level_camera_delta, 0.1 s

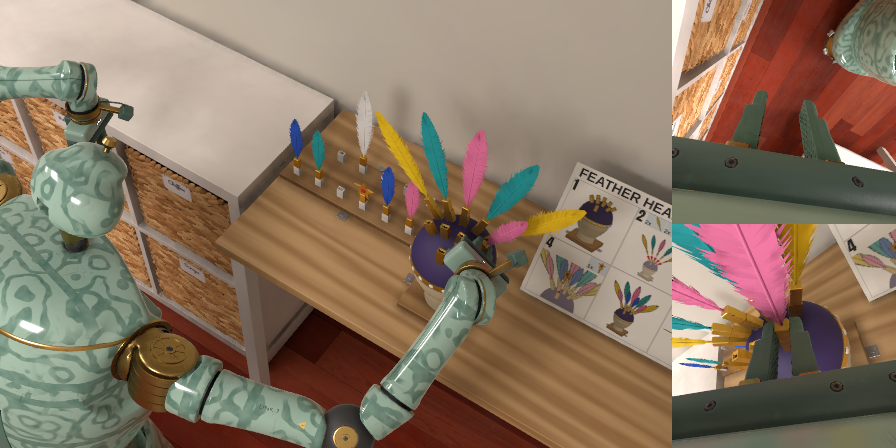R 266 1289 949, 25 47 85, 72 50 -49, 13. L -498 1381 1258, 0 100 0, -30 0 -95, 34. Base. Camera 1546, 0 79 61, 100 0 0

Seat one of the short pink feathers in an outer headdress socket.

R500499500500500500510 L500500500 B500500500
